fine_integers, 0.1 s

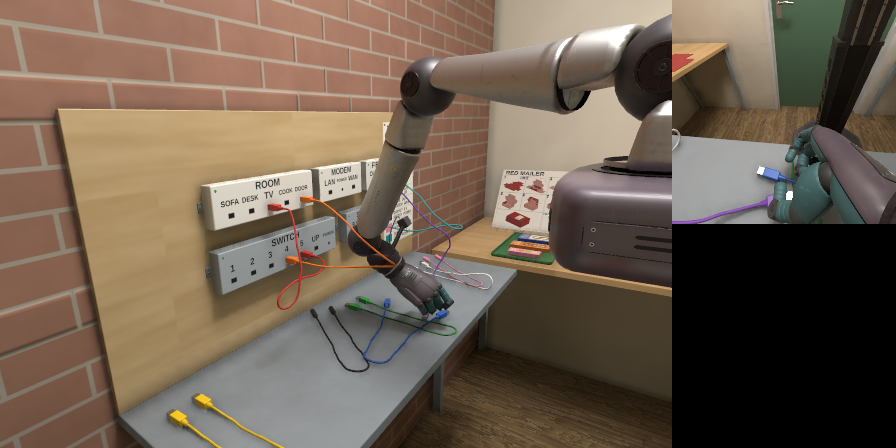R 441 -241 863, -2 -60 -80, -98 17 -11, 16, tips 17 25 107, 17 69 108, 6 43 74, -10 40 66, -22 39 59. Base. Camera 80 568 1278, 61 -76 -24, -79 -62 -4
44072,-24087,86320,16643,-20600,6630,1597,1705,2520,10664,1695,6926,10771,576,4308,7398,-967,3991,6628,-2161,3946,5942,0,0,0

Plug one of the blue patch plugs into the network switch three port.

43797,-24561,85552,16607,-20703,6446,1643,1708,2512,10666,1682,6904,10770,572,4314,7414,-973,3993,6563,-2149,3947,5949,11,2,1
